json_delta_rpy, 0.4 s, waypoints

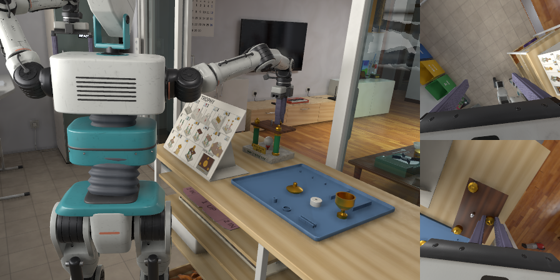R 422 -686 156, 0 0 -100, 72 -70 0, 25. L 476 224 382, 0 0 -100, 0 -100 0, 128. Base. Camera -1092 -178 567, 94 -12 -32, -11 -99 5

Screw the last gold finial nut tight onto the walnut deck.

{"right": {"position": {"x": -0.7, "y": -0.7, "z": -2.0}, "rotation": {"roll": 0.1, "pitch": -0.1, "yaw": -49.9}, "grip": 0.13}, "left": {"position": {"x": -0.3, "y": -0.3, "z": 0.1}}}
